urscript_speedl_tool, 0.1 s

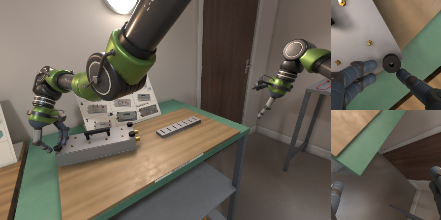R 403 258 672, -20 74 65, 20 -62 76, 126, tips 0 -75 146, 12 74 147, -12 74 147. L -420 315 485, 0 100 0, -33 0 -94, 29, tips 0 25 146, 12 -21 146, -12 -22 147. Base. Camera 404, -2 38 92, 100 6 0

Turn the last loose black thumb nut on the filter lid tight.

speedl(in_tool([0.006, -0.001, 0.001, 0.00, 0.00, 0.00]), a=5) # right
rq_move(0) # right
set_thumb([0.000, 0.000, 0.000]) # right
set_index([0.000, 0.000, 0.000]) # right
set_middle([0.000, 0.000, 0.000]) # right
speedl(in_tool([0.188, 0.029, 0.006, 0.00, 0.00, 0.00]), a=5) # left
rq_move(203) # left
set_thumb([0.000, 0.000, 0.000]) # left
set_index([0.000, 0.000, 0.000]) # left
set_middle([0.000, 0.000, 0.000]) # left
set_base([0.003, 0.001, 0.00])
